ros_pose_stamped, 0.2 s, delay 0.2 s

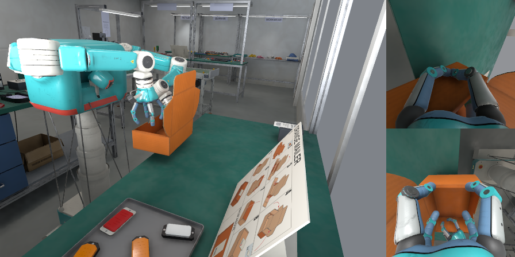R 477 -136 177, 6 10 -99, -71 70 2, 75, tips 0 -44 123, 44 0 124, 0 44 123, -44 0 123. L 509 111 72, 64 -2 -77, 55 72 43, 12, tips 0 5 120, 6 0 119, 0 -20 119, -19 0 121. Base. Camera 933 -836 475, -34 86 -37, 92 39 5
right_pose: {position: {x: 0.4768, y: -0.1363, z: 0.1774}, orientation: {x: -0.386, y: 0.921, z: 0.032, w: 0.048}}
right_gripper: {position: 0.0748}
right_thumb: {thumb_x: 0.0000, thumb_y: -0.0445, thumb_z: 0.1230}
right_index: {index_x: 0.0439, index_y: 0.0000, index_z: 0.1235}
right_middle: {middle_x: 0.0000, middle_y: 0.0438, middle_z: 0.1235}
right_ring: {ring_x: -0.0439, ring_y: 0.0000, ring_z: 0.1234}
left_pose: {position: {x: 0.5090, y: 0.1108, z: 0.0721}, orientation: {x: 0.357, y: 0.871, z: 0.119, w: 0.317}}
left_gripper: {position: 0.0116}
left_thumb: {thumb_x: 0.0000, thumb_y: 0.0054, thumb_z: 0.1199}
left_index: {index_x: 0.0063, index_y: 0.0000, index_z: 0.1195}
left_middle: {middle_x: 0.0000, middle_y: -0.0197, middle_z: 0.1189}
left_ring: {ring_x: -0.0186, ring_y: 0.0000, ring_z: 0.1207}
base: {forward: 0.0000, left: 0.0000, turn_left: 0.000}

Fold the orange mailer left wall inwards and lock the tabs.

right_pose: {position: {x: 0.4435, y: -0.2370, z: 0.1946}, orientation: {x: -0.386, y: 0.923, z: 0.002, w: 0.005}}
right_gripper: {position: 0.0751}
right_thumb: {thumb_x: 0.0000, thumb_y: -0.0441, thumb_z: 0.1225}
right_middle: {middle_x: 0.0000, middle_y: 0.0439, middle_z: 0.1234}
right_ring: {ring_x: -0.0438, ring_y: 0.0000, ring_z: 0.1236}
left_pose: {position: {x: 0.5017, y: 0.1013, z: 0.0768}, orientation: {x: 0.358, y: 0.873, z: 0.115, w: 0.312}}
left_gripper: {position: 0.0000}
left_thumb: {thumb_x: 0.0000, thumb_y: -0.0109, thumb_z: 0.1074}
left_index: {index_x: -0.0170, index_y: 0.0000, index_z: 0.1003}
left_middle: {middle_x: 0.0000, middle_y: -0.0036, middle_z: 0.1100}
left_ring: {ring_x: 0.0083, ring_y: 0.0000, ring_z: 0.1040}
base: {forward: -0.0001, left: 0.0000, turn_left: 0.000}
